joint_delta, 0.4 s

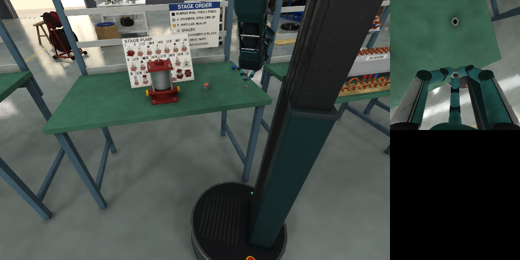R joints 101 26 77 36 -85 116, 57 -477 885, 0 0 -100, -82 57 0, 12, tips 0 -13 152, 13 8 151, -12 7 152. Torso joints 750. Base. Camera 64 584 1328, 21 -76 -62, -97 -25 -3

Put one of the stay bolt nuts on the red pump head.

R500500490500508494488t500510495i488493493m512493493 T541 B500500500
